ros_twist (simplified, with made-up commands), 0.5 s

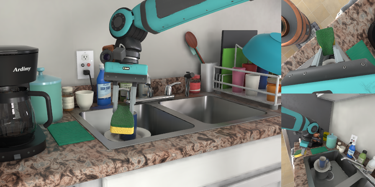R 538 370 103, -23 17 -96, 38 92 8, 31. Camera -162 641 313, 89 -41 -22, -42 -91 0

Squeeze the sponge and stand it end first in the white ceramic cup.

twist: {linear: {x: 0.053, y: -0.009, z: 0.035}, angular: {x: -0.07, y: -0.31, z: 0.09}}
gripper: {position: 0.030}
